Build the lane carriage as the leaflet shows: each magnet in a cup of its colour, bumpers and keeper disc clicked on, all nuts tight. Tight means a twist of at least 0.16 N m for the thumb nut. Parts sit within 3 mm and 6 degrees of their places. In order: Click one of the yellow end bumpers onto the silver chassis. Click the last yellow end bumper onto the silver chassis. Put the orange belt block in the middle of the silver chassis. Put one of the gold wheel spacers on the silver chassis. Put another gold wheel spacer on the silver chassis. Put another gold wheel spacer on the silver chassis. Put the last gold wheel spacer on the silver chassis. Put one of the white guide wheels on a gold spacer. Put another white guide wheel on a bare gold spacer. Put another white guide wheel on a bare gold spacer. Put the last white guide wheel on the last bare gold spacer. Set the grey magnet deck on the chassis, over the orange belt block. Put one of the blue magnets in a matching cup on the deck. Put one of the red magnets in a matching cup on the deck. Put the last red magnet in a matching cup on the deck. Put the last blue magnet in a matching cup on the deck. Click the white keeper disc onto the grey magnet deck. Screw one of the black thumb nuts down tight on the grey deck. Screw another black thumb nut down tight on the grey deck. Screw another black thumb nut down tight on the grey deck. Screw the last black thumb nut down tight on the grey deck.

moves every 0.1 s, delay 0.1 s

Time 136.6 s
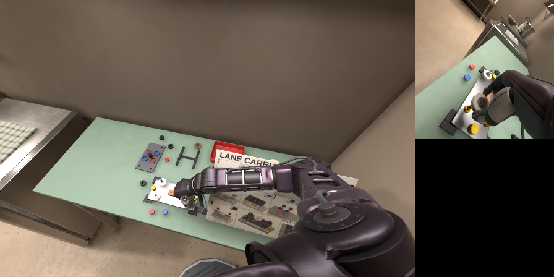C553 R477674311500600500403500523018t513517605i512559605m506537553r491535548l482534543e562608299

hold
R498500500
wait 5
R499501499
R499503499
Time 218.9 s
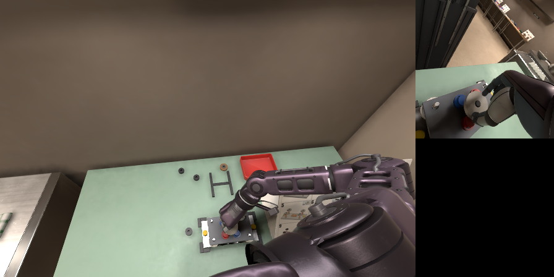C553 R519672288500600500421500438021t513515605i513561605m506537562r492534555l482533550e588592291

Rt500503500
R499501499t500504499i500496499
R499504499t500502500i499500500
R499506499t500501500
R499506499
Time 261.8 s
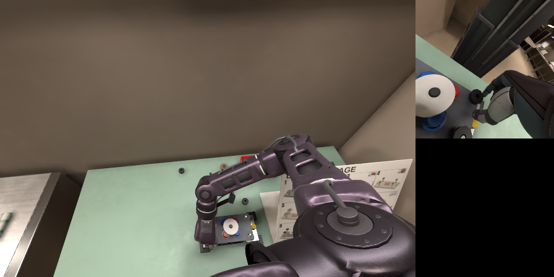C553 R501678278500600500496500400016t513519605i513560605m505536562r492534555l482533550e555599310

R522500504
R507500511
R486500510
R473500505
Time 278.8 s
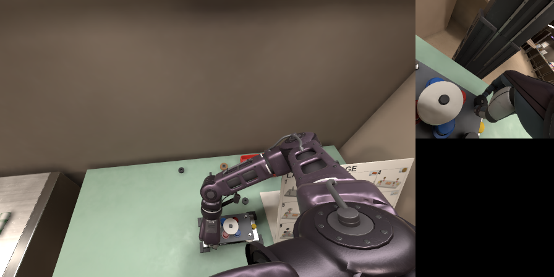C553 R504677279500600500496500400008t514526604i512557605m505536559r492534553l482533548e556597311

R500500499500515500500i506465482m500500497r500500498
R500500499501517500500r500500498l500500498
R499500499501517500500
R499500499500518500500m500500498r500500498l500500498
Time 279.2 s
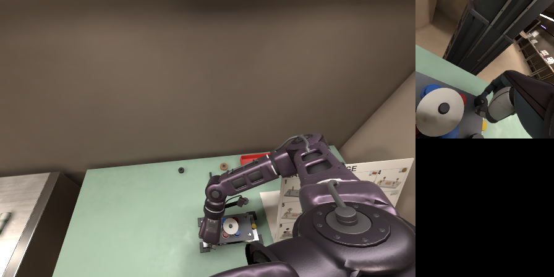C553 R504677279500600500478500402008t512526604i514557605m505537556r492534551l483533546e561597309

R498500499500518500500
R498500499500517500500t509534482i505467483m500501498r499501498l500501499
R498500500500517500500
R498500500500518500500
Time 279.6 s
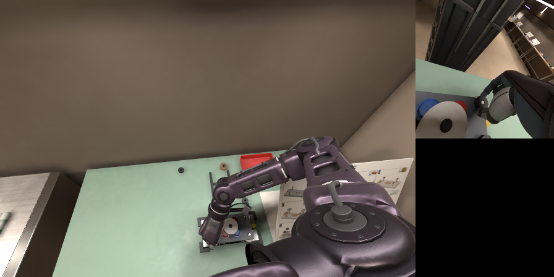C553 R504677279501600500455500411008t508526604i515556605m505537554r492534549l482533544e566596307

R498500501501518501500t512535482r500501499l500501499e511496495
R497500501501518501500
R497500501500515500500
R497500501500511500500t515535481r500501499
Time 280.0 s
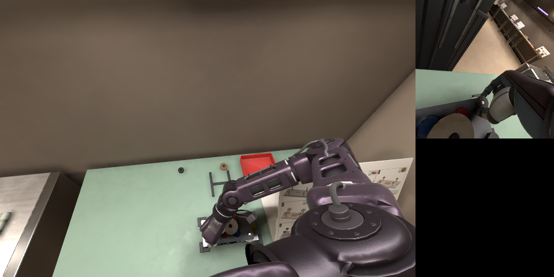C553 R504677279500600500433500426008t506526603i514555605m505538553r492536547l482535543e571595304

R497500502501508500500
R497500502501507500500
R498500502500506500500
R498500502500506501500t517535481i505469484
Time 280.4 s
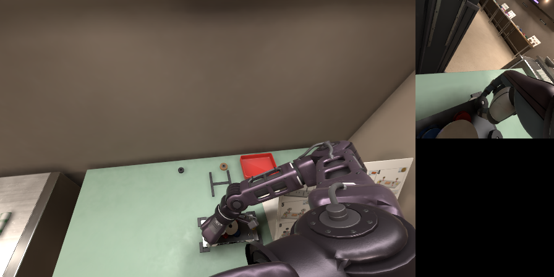C553 R504677279500600500426500433008t506526603i514555605m505538553r492536547l482535543e573595303

R498500502500505500500
hold
R499500500500500500500
Rt518536480
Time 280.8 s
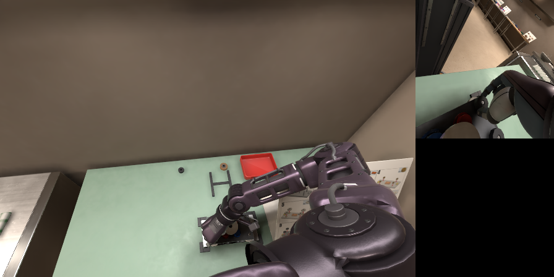C553 R504677279500600499422500437008t507526604i514555605m505538553r492536547l482535543e574595302

hold
hold
hold
Rt517535481i505470485
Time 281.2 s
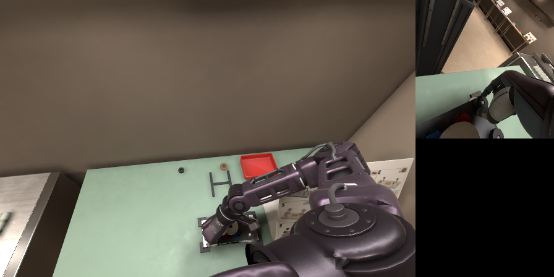C553 R505677278500600499423499436008t508525604i514555605m505538553r492536547l482535543e574595302

R499500500500500500500t510518494i501485495
Rt500499500i501500500
R499500500500500500500t500498500i500502500
R499499500t501496500i500504500
R499497500t503488500i499510500m500499503r500499502l500500501
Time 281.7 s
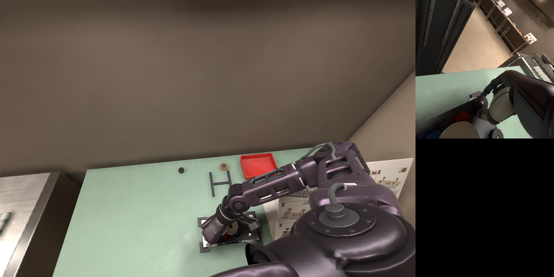C553 R504677278500600499424499435012t507523604i514558605m505538553r492536547l482535543e574595302

R499494500t504488500i499511500m500500505r500499503l500499503
R499485499501501500500t504493500i499505500m500500505r500498506l500498505
R498475502501503499500t503499500i499499500m500500505
R492473516501509499500m500499504r500500503l500500503
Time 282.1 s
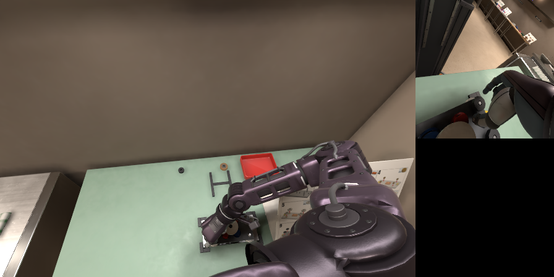C553 R504673279500600500423500436027t511512604i513567605m505537558r492534552l482533547e576592302

R484477532500515500500r500500502l500500502
R477486544500518500500m500500502r500500502
R474494549500519500500
R473498551500519500500l501500501
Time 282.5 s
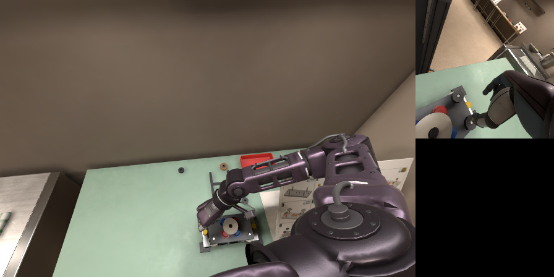C553 R499665290500600500413500450025t512513604i513565605m505536562r492534554l482533549e576590304

R474499551500519500500
R475500551501520500500
R474500551501520500500
R474500550501519500500
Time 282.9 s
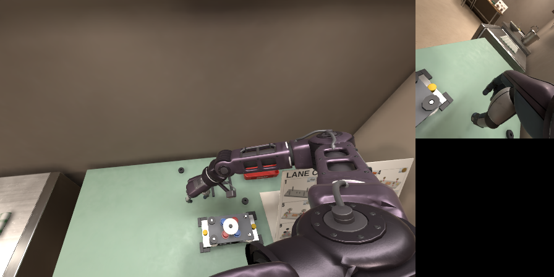C553 R487665313501600499402500479025t512513604i513565605m505537563r492534555l482533550e567593309

R474500550501519500500e474504511
R474501551501520500500
R475503550501520500500
R477513547501519500500
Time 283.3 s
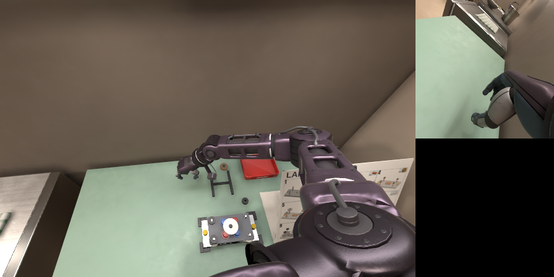C553 R477665333500600499400500506025t512513604i513565605m505537563r492534555l482533550e555595313

R479524542501519500500
R485535530501518500500
R491540517502516500500
R496537507502512500500
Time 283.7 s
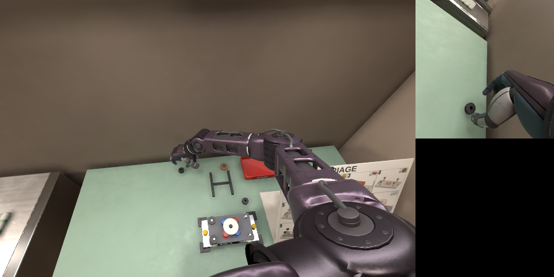C553 R470673347500600498404500528025t512513604i513565605m505537563r492534555l482533550e543600312

R499531502502507500500
R500523499501503499500
R500516499
R500509499
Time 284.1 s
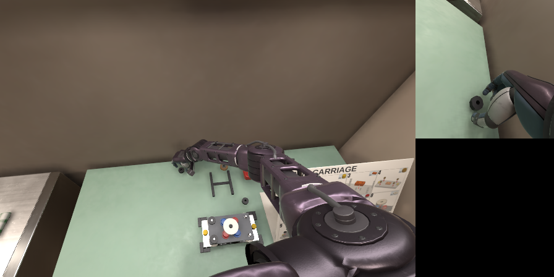C553 R469686350500600499408500539025t512513604i513565605m505537563r492534555l482533550e534606308

hold
hold
hold
R499499498t501505500i500496500
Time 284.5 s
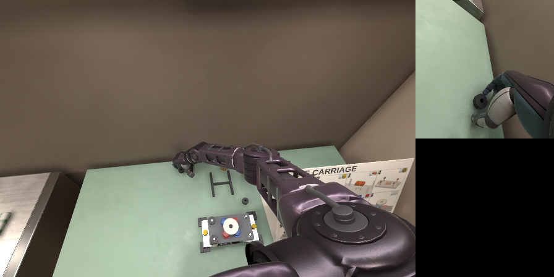C553 R469688350500600500408500539025t512513604i513565605m505537563r492534555l482533550e533607307

R498499497
Ri500496500
Rt500503500i500496500
Ri500496500
